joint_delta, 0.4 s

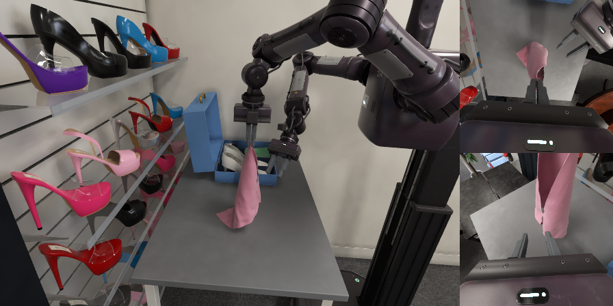R joints 92 39 -124 122 -13 -21 90, 414 35 169, 31 63 -71, 90 -44 0, 36. L joints 125 23 -122 97 -69 30 76, 500 109 310, 0 0 -100, -100 -10 0, 2. Torso joints 809. Base. Camera 436 890 629, 15 -90 -42, -98 -17 2

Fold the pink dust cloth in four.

L500500500500500500500498 B500500500
